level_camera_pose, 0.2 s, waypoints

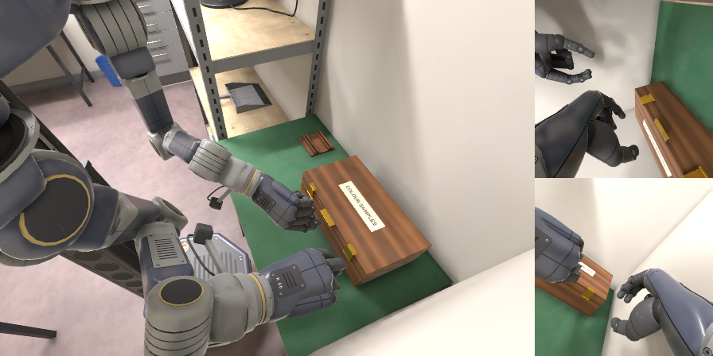R 71 432 122, 39 91 15, 84 -42 33, 32, tips 15 23 125, 24 70 125, 7 71 126, -10 41 66, -22 39 59. L 80 472 276, 81 50 31, -36 0 93, 32, tips 15 -14 125, 15 -79 125, 6 -43 75, -10 -40 66, -21 -39 60. Base. Camera 656, -2 79 61, 100 3 0
R518608281539591515584458533032t500500500i500500500m500500500r500500500l500500500 L520618319581550531464500593032t500500500i500500500m500500500r500500500l500500500 B500500500

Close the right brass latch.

done
